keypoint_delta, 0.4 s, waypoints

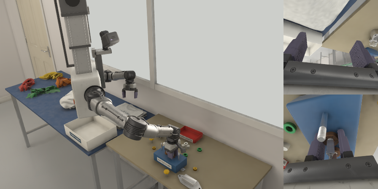R 130 1099 1339, 0 100 0, -72 0 -69, 31. L -154 983 1948, -5 94 -34, 92 -9 -39, 94. Base. Camera 1173, -3 45 89, 100 6 0

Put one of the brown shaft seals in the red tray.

R502426503491501492507500508 L500500499 B500500500
